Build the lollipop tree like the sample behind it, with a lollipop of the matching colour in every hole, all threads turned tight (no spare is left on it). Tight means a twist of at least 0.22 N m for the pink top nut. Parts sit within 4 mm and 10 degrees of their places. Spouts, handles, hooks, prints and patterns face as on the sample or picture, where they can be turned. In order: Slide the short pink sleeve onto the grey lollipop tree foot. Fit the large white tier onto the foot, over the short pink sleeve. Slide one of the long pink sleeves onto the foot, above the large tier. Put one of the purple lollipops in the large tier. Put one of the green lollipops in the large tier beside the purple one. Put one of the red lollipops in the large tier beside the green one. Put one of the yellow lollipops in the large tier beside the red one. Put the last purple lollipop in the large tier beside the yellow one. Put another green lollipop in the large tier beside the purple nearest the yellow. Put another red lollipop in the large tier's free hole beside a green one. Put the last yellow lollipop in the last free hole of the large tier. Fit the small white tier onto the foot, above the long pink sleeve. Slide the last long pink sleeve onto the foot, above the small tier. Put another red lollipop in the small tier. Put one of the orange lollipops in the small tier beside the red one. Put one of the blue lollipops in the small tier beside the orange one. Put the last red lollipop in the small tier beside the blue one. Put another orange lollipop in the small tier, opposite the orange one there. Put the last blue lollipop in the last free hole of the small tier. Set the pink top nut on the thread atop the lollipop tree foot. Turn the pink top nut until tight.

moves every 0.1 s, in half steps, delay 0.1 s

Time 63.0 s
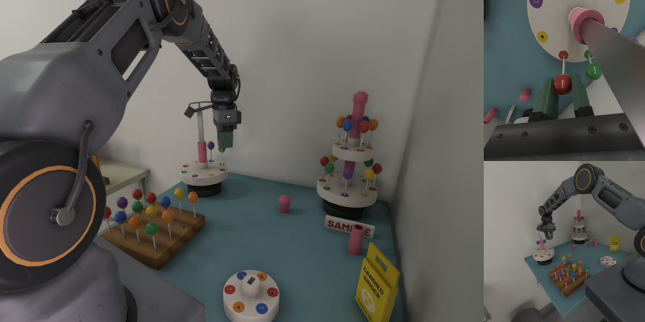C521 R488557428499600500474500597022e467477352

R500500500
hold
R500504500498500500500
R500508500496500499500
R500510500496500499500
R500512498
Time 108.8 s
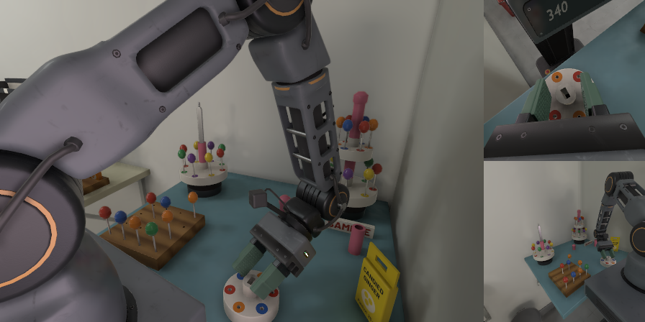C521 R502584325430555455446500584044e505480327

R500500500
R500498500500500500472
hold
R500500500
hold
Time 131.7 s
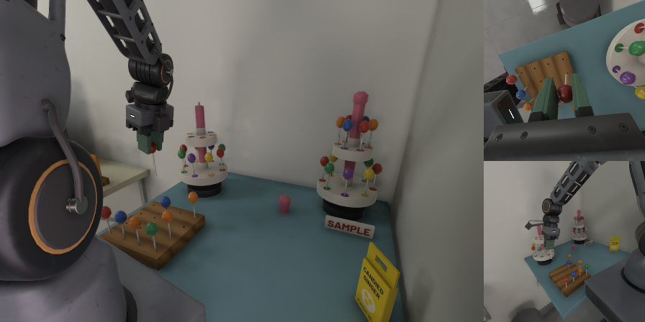C521 R443548399481597514560501580022e452453321

R505446608502546500500
R511444607502538500500
R524442604502526500500
R537444598502520500500
R558456579502522500500
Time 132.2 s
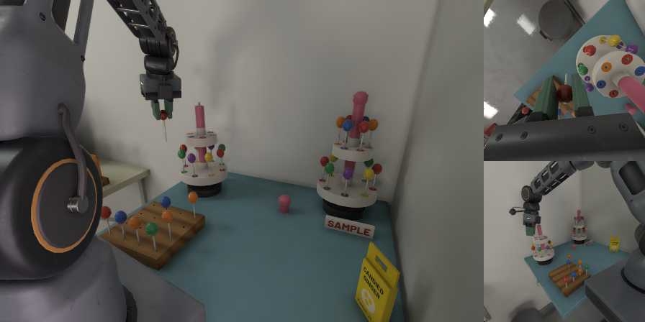C521 R445532428488597520586501551022e451461336

R575468557502526500500
R582484536502528500500
R576500523500526500500
R551514511500518500500
R525522506500510498500
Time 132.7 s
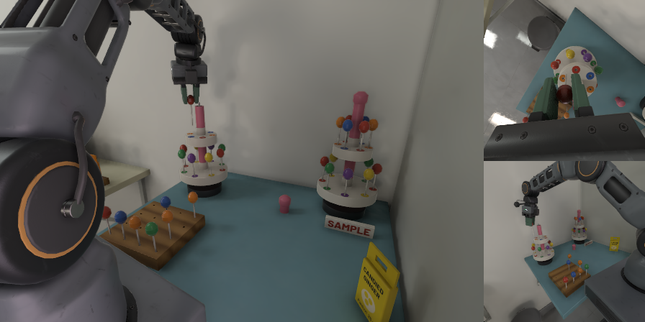C521 R463526442492597522595501530022e458470347

R508516501
hold
hold
hold
R500502500502500500500
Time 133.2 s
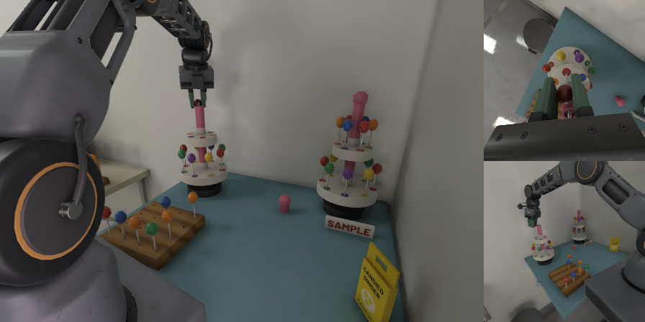C521 R467529443494597523597500526022e459471348

R500504498504500501500
R500506498506500501500
R500508498
R500510500502500500500
R500512500
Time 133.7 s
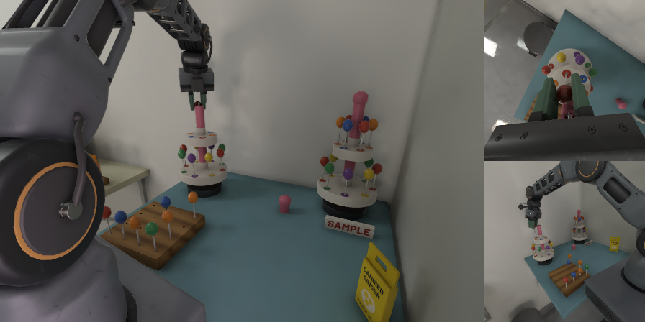C521 R467531443493596526597500525022e459469346

R500512500
R500512500
R500512500
R500510500
R500510500
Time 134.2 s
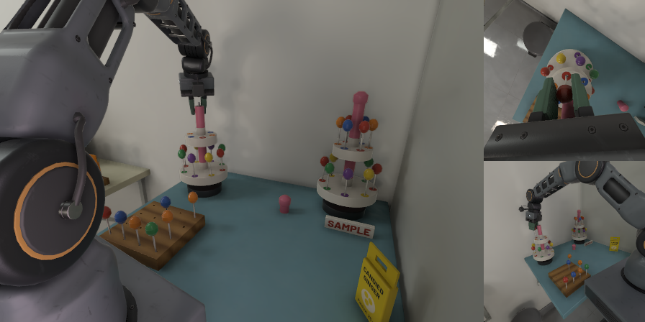C521 R467534443493596526597500525022e459470347

R502510500500500502500
R502508500497500504500
R504504503497500506500
R502502502497500506510
R502500500500500502509
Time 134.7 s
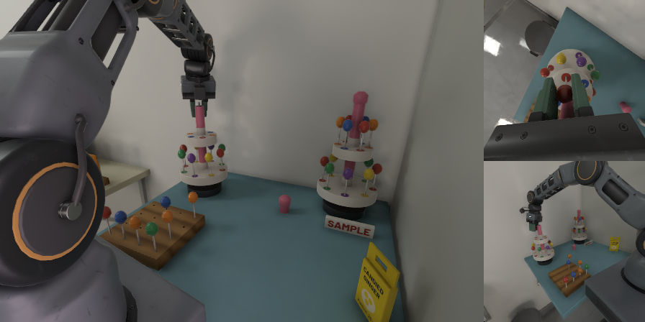C521 R467536443490596525597503525022e459471348

R500498500500500500500
hold
hold
hold
hold
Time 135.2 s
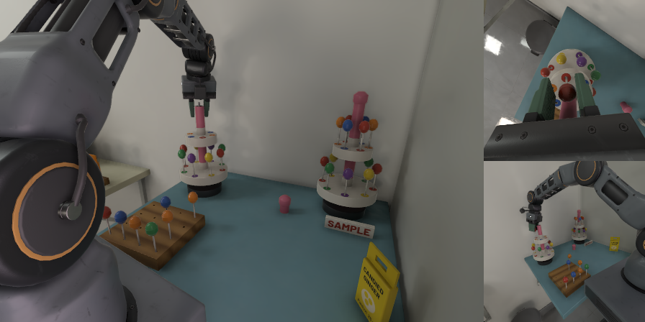C521 R467536443490596524597504525031e460471348

hold
R500482500
R500460498
R500436488498496500500
R501424476496494499500
R503438450492488497500
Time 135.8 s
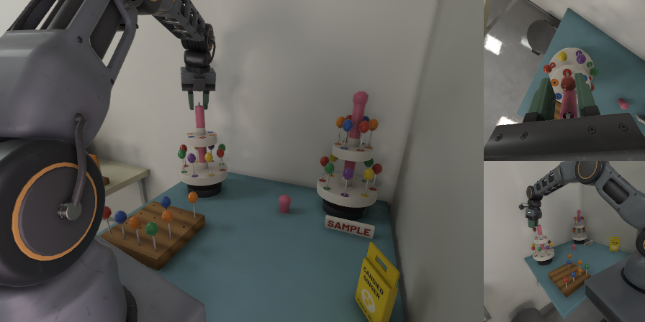C521 R467528442490597524596504526031e459470347

R503464424491482495500
R504502398489474494500
R508534384487470494500
R511566391489468494500
R514586403495468495500
